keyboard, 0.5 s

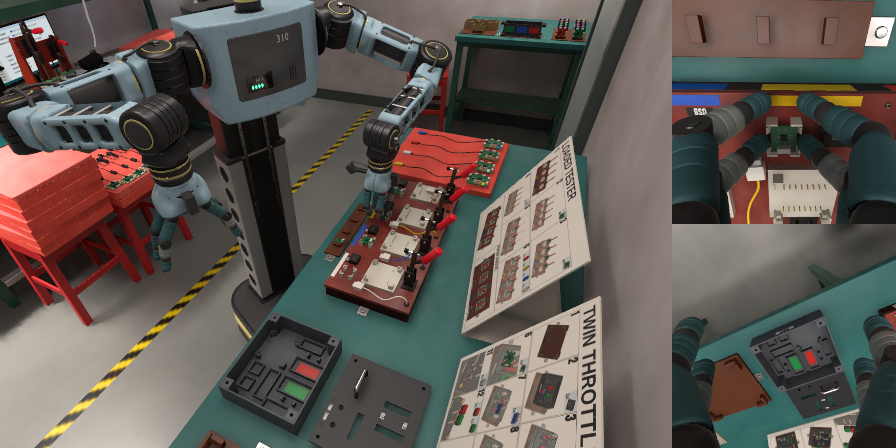R -264 450 510, 0 100 0, 78 0 62, 112, tips 19 -66 131, 19 66 131, -19 66 131, -19 -66 131. L 82 651 841, -1 100 3, 44 -2 90, 17, tips 19 17 131, 19 -17 131, -19 -20 131, -19 18 131. Base. Camera 707, -3 64 77, 100 5 0

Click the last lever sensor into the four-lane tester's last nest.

L> a55 r24 s20 k1 q1 x13 thumb 0 -7 -2 index 0 8 -2 middle 0 9 -2 ring 0 -6 -1
